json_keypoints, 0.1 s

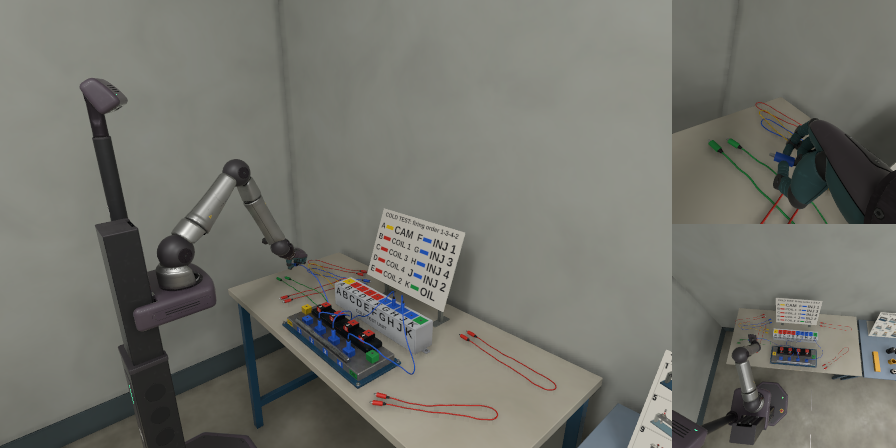R 597 170 122, 11 31 -94, 92 32 22, 1, tips 18 36 106, 18 60 107, 7 45 63, -10 43 56, -22 42 51. Base. Camera -264 -1324 903, 56 76 -32, 79 -61 -4
{"arm": {"points": [583.8, 132.6, 234.9, 587.7, 166.2, 119.3, 607.0, 172.9, 123.8], "thumb": [17.9, 36.3, 105.6], "index": [18.2, 59.6, 107.2], "middle": [6.7, 44.9, 62.8], "ring": [-10.0, 43.2, 55.8], "little": [-21.9, 41.7, 50.7]}, "base": [0.0, 0.0, 0.000]}

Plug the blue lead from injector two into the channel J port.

{"arm": {"points": [566.5, 127.7, 248.8, 575.0, 156.6, 132.2, 592.4, 165.2, 137.3], "thumb": [18.2, 43.6, 101.7], "index": [19.6, 51.8, 103.3], "middle": [6.7, 44.9, 63.4], "ring": [-10.1, 43.4, 55.7], "little": [-21.5, 41.7, 50.6]}}
